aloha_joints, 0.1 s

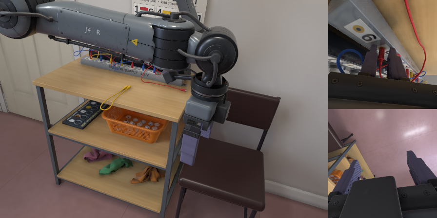R joints 19 -5 -16 71 2 -91 15, 524 -105 233, 0 0 -100, 0 -100 0, 94. L joints 30 45 -101 40 -55 -7 -117, 129 589 57, -52 27 -81, -51 -86 3, 23. Torso joints 695. Base. Camera 617 -513 564, -34 78 -52, 89 45 9
[0.522, 0.777, -1.761, 0.692, -0.963, -0.114, -2.035, 0.25, 0.327, -0.094, -0.275, 1.244, 0.032, -1.584, 0.258, 1.00, 0.695, 0.000, 0.000, 0.000]

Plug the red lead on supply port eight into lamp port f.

[0.549, 0.839, -1.744, 0.805, -0.982, -0.152, -2.000, 0.25, 0.327, -0.095, -0.275, 1.242, 0.032, -1.582, 0.259, 1.00, 0.695, 0.000, 0.000, 0.000]
